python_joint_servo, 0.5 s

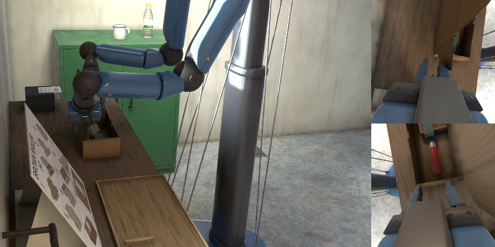R joints 19 -3 100 31 -101 -95, 414 -215 73, 9 50 -86, 99 -17 0, 60. L joints 1 23 75 33 -101 -95, 553 103 123, -9 -54 -84, -99 16 0, 27. Torso joints 783. Base. Camera 943 1462 708, -45 -81 -37, -88 47 6
right.servo_j([0.340, -0.060, 1.753, 0.538, -1.765, -1.657])
right.gripper.move(0.060)
left.servo_j([0.014, 0.395, 1.301, 0.581, -1.770, -1.652])
left.gripper.move(0.027)
torso.move(0.783)
base.move(0.000, 0.000, 0.000)

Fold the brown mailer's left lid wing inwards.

right.servo_j([0.328, -0.063, 1.735, 0.521, -1.741, -1.656])
left.servo_j([0.011, 0.354, 1.227, 0.837, -1.707, -1.680])
left.gripper.move(0.046)
